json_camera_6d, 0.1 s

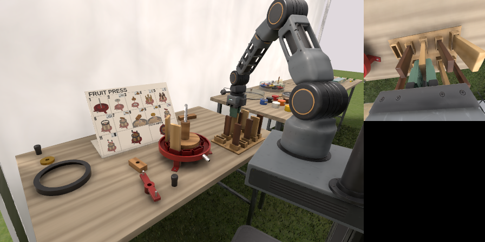R 273 -36 1053, -3 92 38, 74 -24 63, 11. Base. Camera 500, 3 -92 -38
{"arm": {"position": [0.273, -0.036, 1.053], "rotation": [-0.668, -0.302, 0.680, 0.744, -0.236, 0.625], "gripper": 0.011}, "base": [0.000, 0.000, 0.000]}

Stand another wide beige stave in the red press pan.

{"arm": {"position": [0.274, -0.070, 1.039], "rotation": [-0.681, -0.298, 0.669, 0.732, -0.241, 0.637], "gripper": 0.006}, "base": [0.000, 0.000, 0.000]}
